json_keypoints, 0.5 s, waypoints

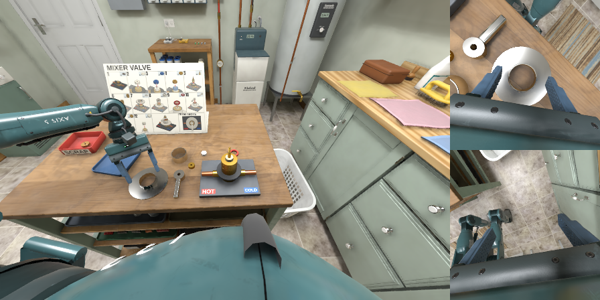R 311 -438 256, 0 0 -100, 0 -100 0, 110. L 355 330 56, -33 -28 -90, -66 75 1, 77. Base. Head 10 46. Camera 109 14 470, 69 12 -72, 17 -99 0
{"right": {"points": [310.9, -438.5, 375.6, 311.0, -373.5, 255.6, 311.0, -503.5, 255.6]}, "left": {"points": [395.1, 363.7, 163.7, 323.3, 366.1, 56.1, 387.0, 293.3, 55.4]}, "base": [0.0, 0.0, 0.000], "head": [0.169, 0.798]}

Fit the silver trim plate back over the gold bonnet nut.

{"right": {"points": [311.0, -438.3, 375.7, 311.0, -373.3, 255.7, 311.0, -503.3, 255.7]}, "left": {"points": [395.3, 363.3, 133.5, 324.3, 366.0, 25.4, 388.0, 293.3, 24.9]}, "base": [0.2, -0.1, 0.000]}
